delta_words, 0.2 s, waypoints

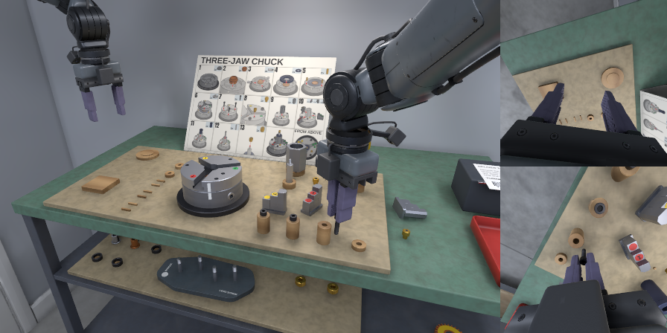R 151 321 482, 0 100 0, -45 0 90, 12. L -368 223 802, 0 100 0, 69 0 73, 62. Base. Camera 382, -1 43 90, 100 2 0

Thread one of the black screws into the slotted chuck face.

R left 10 up 30 away 10 ccw 8 close 12 L down 1 away 1 tipaway 0 B501500500
